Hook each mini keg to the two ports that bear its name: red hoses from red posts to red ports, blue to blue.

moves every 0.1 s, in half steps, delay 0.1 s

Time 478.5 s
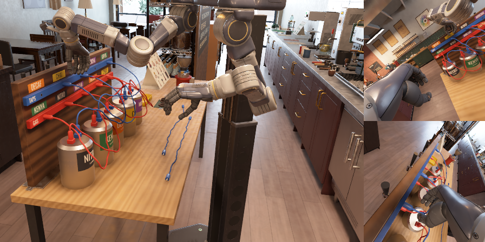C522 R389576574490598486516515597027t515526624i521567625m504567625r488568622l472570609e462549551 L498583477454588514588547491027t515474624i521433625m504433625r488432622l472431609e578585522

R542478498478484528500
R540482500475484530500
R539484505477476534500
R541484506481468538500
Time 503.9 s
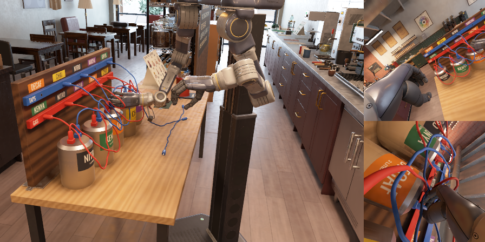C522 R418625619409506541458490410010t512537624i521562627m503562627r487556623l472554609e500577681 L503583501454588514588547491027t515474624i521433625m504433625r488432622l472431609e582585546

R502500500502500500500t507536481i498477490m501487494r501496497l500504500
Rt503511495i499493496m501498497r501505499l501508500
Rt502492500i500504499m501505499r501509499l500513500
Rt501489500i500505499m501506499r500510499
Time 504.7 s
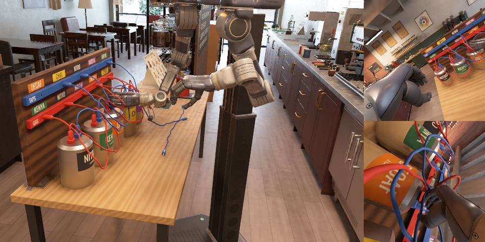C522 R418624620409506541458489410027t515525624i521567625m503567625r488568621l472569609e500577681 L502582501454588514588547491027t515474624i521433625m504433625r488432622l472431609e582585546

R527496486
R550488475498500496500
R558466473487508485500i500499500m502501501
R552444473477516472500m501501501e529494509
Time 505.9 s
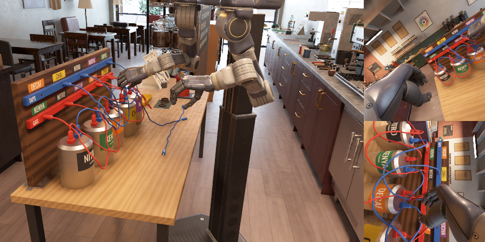C522 R437602612449570550424490436026t515526624i521567625m504567625r487568621l473570609e514583673 L502582501454588514588547491027t515474624i521433625m504433625r488432622l472431609e582585546

R509478511476514458500e508540413
R509478515476508458500e501536403
R510478519474500462500e495530404
R514478521473492466500e490522409
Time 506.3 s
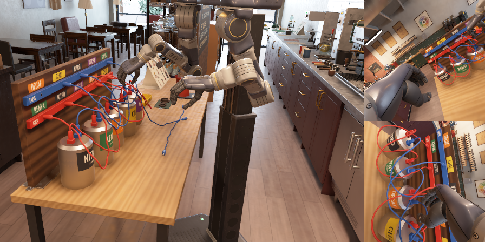C522 R440597614480590539416505445026t515526624i521567625m504567625r487568621l473570609e516592654 L502582501454588514588547491027t515474624i521433625m504433625r488432622l472431609e581585546

R516478521474486476500
R516478523473482486500
R518478524473480494500
R520478522474480500500
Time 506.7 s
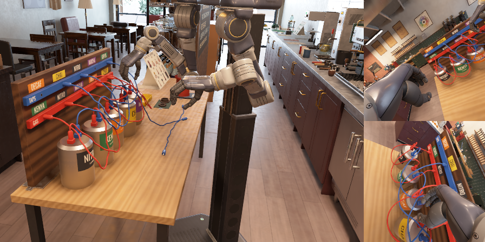C522 R443593618495598518424508436026t515526624i521567625m504567625r487568621l473570609e515595638 L502583501454588514588547491027t515474624i521433625m504433625r488432622l472431609e582585546

R520482520474482504500
R518484520473486509500
R518484520471488511500
R520482520471490511500
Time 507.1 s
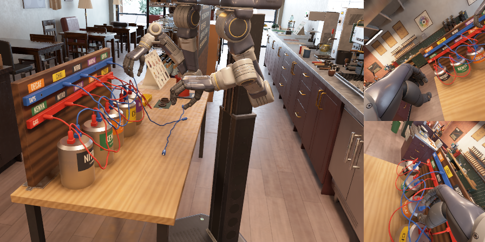C522 R447588622491600497433491426026t515526624i521567625m504567625r487568621l473570609e518594638 L502583501454588514588547491027t515474624i521433625m504433625r488432622l472431609e582585546

R518484520467494511500
R518486518465496513500
R516486517465496513500
R513488515469496511500
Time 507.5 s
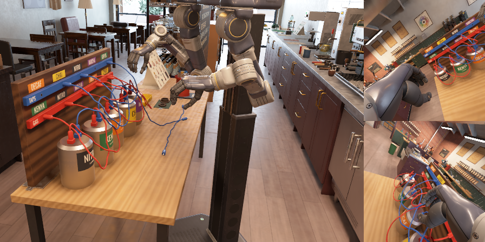C522 R450585625483595475438470427026t515526624i521567625m504567625r487568621l473570609e530591641 L502583501454588514588547491027t515474624i521433625m504433625r488432622l472431609e582585546

R507494507483498508500
R502498502494500503500
R500500498
hold
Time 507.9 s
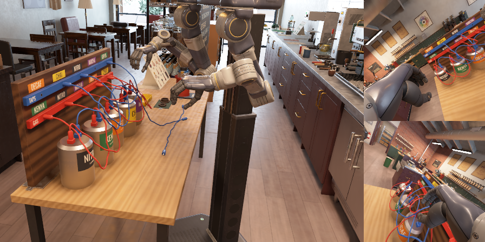C522 R452583627477588458443453433026t515526624i521567625m504567625r487568621l473570609e534590640 L502583501454588514588547491027t515474624i521433625m504433625r488432622l472431609e582585546

hold
hold
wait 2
R500498502
hold
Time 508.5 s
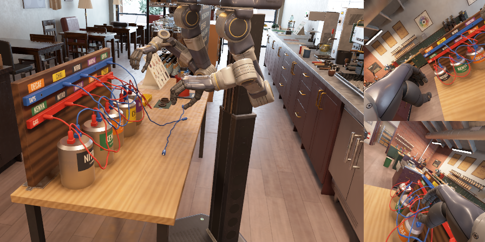C522 R452583627477588458442453433026t515526624i521567625m504567625r487568621l473570609e534590640 L502583501454588514588547491027t515474624i521433625m504433625r488432622l472431609e582585546

R500500500
hold
hold
B499498498
B496492493
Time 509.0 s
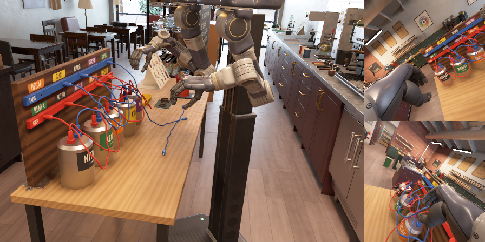C522 R452583627477588458442453433026t515526624i521567625m504567625r487568621l473570609e534590640 L502583501454588514588547491027t515474624i521433625m504433625r488432622l472431609e582585546

B491483485
B485475478
B480467471
B476461465
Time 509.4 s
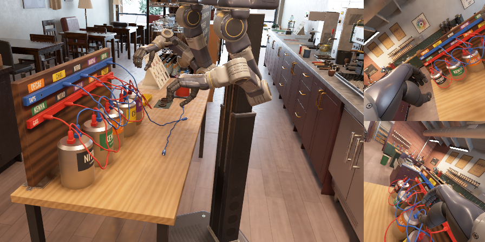C522 R454583637475588460439454435026t515526624i521567625m504567625r487568621l473570609e537590648 L499583509455588517587547487027t515474624i521433625m504433625r488432622l472431609e581585552

B473455459
B470451455
B467448452
B465446450
